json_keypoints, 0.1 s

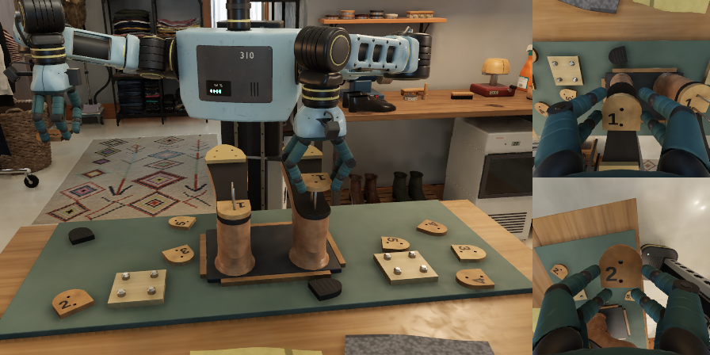R 469 -275 1125, 0 0 -100, -99 -14 0, 51, tips 19 -34 131, 19 33 131, -19 21 129, -19 -21 129. L 545 243 1080, 0 0 -100, 28 -96 0, 40, tips 19 30 130, 19 -26 130, -19 -35 131, -19 36 131. Base. Camera 1288 279 1383, -91 -15 -37, -17 99 0
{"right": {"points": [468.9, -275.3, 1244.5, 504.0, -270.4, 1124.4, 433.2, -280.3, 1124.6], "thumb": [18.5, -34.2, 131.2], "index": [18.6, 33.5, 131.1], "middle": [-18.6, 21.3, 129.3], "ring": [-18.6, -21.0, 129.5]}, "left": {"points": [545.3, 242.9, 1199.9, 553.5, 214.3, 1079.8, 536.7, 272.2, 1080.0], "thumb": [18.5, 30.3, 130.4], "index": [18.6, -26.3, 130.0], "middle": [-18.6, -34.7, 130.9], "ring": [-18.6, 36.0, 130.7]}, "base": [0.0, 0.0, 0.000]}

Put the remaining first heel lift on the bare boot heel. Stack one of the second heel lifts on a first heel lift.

{"right": {"points": [469.0, -275.0, 1244.6, 497.0, -271.2, 1124.5, 440.5, -279.2, 1124.6], "thumb": [18.5, -26.0, 130.2], "index": [18.6, 20.8, 129.1], "ring": [-18.6, -20.7, 129.4]}, "left": {"points": [545.5, 243.3, 1197.6, 553.6, 214.8, 1077.5, 536.9, 272.3, 1077.6], "thumb": [18.5, 30.1, 130.3], "index": [18.6, -25.6, 129.5], "middle": [-18.6, -23.6, 129.5], "ring": [-18.6, 25.7, 129.5]}}
